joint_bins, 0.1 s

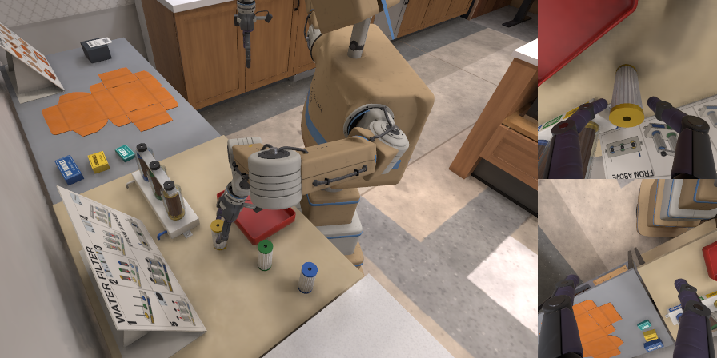R joints -3 145 25 125 -59 50 65, 281 -348 323, 0 0 -100, 0 100 0, 126, tips 0 -74 146, 0 74 147. L joints 108 31 -123 121 -61 -20 86, 405 237 82, 34 0 -94, -1 100 0, 54, tips 0 35 146, 0 -35 147. Torso joints 494. Base. Camera 356 810 888, -11 -68 -72, -99 11 4

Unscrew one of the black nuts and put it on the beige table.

128 128 128 128 128 128 128 255 128 128 128 128 128 128 134 128 128 128 128 137 128 109 128 128 128 128 128 128 128 128 128 128
